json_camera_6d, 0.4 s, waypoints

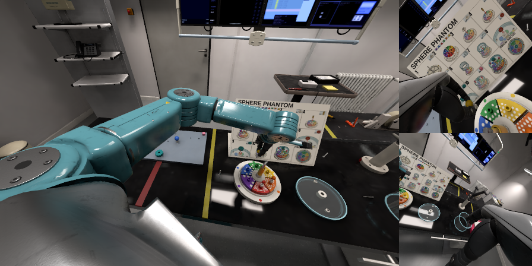R 474 152 46, 0 75 67, 63 -52 58, 96, tips 15 -12 123, 21 106 124, 4 106 125. L 253 75 560, -3 78 62, -18 60 -78, 6, tips 15 -31 124, 16 -59 125, 7 -45 63. Base. Head 39 42. Camera 571, 0 -74 -67
{"right": {"position": [0.474, 0.152, 0.046], "rotation": [-0.773, -0.422, 0.473, 0.634, -0.516, 0.576], "gripper": 0.096, "thumb": [0.015, -0.012, 0.123], "index": [0.021, 0.106, 0.124], "middle": [0.004, 0.106, 0.125]}, "left": {"position": [0.253, 0.075, 0.560], "rotation": [0.983, 0.138, -0.124, -0.183, 0.604, -0.776], "gripper": 0.006, "thumb": [0.015, -0.031, 0.124], "index": [0.016, -0.059, 0.125], "middle": [0.007, -0.045, 0.063]}, "base": [0.000, 0.000, 0.000], "head": [0.687, 0.731]}

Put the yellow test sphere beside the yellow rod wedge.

{"right": {"position": [0.474, 0.152, 0.046], "rotation": [-0.774, -0.423, 0.471, 0.634, -0.516, 0.576], "gripper": 0.096, "thumb": [0.015, -0.012, 0.123], "index": [0.021, 0.106, 0.124], "middle": [0.004, 0.106, 0.125]}, "left": {"position": [0.301, 0.118, 0.544], "rotation": [0.992, 0.095, -0.088, -0.127, 0.611, -0.781], "gripper": 0.000, "thumb": [0.016, -0.039, 0.122], "index": [0.017, -0.052, 0.123], "middle": [0.007, -0.045, 0.063]}, "base": [0.000, 0.000, 0.000], "head": [0.686, 0.731]}
